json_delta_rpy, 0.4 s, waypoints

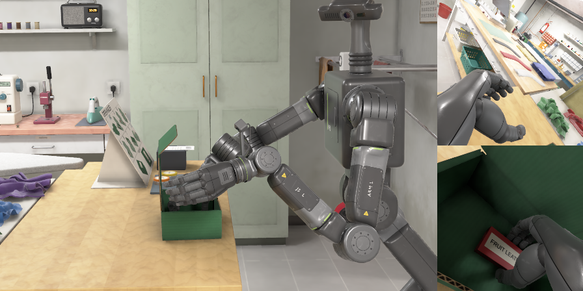R 487 49 19, 3 -10 -99, 100 8 3, 54, tips 15 11 124, 21 80 125, 4 81 125, -12 80 122, -28 78 109. L 516 338 190, 92 -28 -27, -29 -96 0, 62, tips 15 -9 124, 21 -85 125, 4 -86 125, -13 -86 122, -27 -88 110. Base. Camera 467 1941 581, -3 -98 -19, -100 4 -1

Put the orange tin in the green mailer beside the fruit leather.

{"right": {"position": {"x": 0.0, "y": -0.1, "z": 9.0}, "grip": 0.60, "thumb": {"thumb_x": 0.0, "thumb_y": -0.8, "thumb_z": 0.0}, "index": {"index_x": 0.0, "index_y": 1.9, "index_z": 0.0}, "middle": {"middle_x": 0.0, "middle_y": 2.7, "middle_z": 0.0}, "ring": {"ring_x": 0.0, "ring_y": 4.3, "ring_z": 0.0}, "little": {"little_x": 0.2, "little_y": 7.6, "little_z": 0.0}}, "left": {"position": {"x": 0.0, "y": 0.2, "z": -0.1}, "rotation": {"roll": 0.1, "pitch": 0.0, "yaw": 0.0}, "grip": 0.65, "index": {"index_x": -0.1, "index_y": 0.4, "index_z": 0.0}, "middle": {"middle_x": 0.0, "middle_y": 0.7, "middle_z": 0.1}, "ring": {"ring_x": 0.0, "ring_y": 0.1, "ring_z": 0.0}, "little": {"little_x": 0.0, "little_y": 0.6, "little_z": 0.0}}, "base": {"forward": 0.0, "left": 0.1, "turn_left": 0.0}}
